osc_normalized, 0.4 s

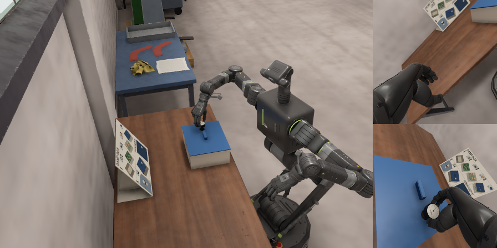R 334 -352 157, 0 0 -100, 86 50 0, 39, tips 15 18 124, 24 72 125, 6 72 125, -10 43 56, -22 42 51. L 308 387 215, 0 0 -100, -90 44 0, 40, tips 15 -19 125, 21 -74 125, 4 -75 125, -12 -75 121, -28 -76 109. Base. Camera 1015 1189 1356, -29 -76 -58, -91 40 -7

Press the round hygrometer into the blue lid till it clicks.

[0.003, 0.001, -0.121, 0.000, 0.000, 0.000, 0.49, -0.006, -0.022, 0.013, 0.004, 0.006, 0.006, 0.002, 0.005, 0.006, 0.000, 0.000, 0.000, 0.000, 0.000, 0.000, 0.000, 0.000, 0.000, 0.000, 0.000, 0.000, 0.16, 0.000, 0.000, 0.000, 0.000, 0.000, 0.000, 0.000, 0.000, 0.000, 0.000, 0.000, 0.000, 0.000, 0.000, 0.000, 0.000, 0.000, 0.000]
